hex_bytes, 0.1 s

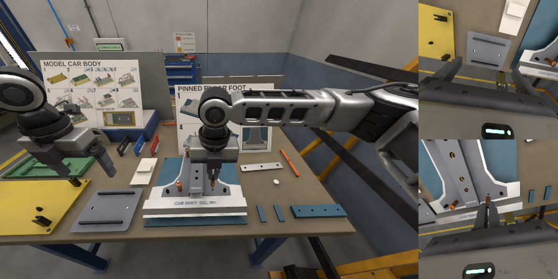R 11 327 246, 0 100 0, 100 0 2, 5. L -310 287 225, 0 100 0, 100 0 0, 110. Base. Head 0 39. Camera 453, 0 63 78, 100 0 0

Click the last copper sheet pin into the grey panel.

7FF805827800800800FFF800800800800800800000800800800800800
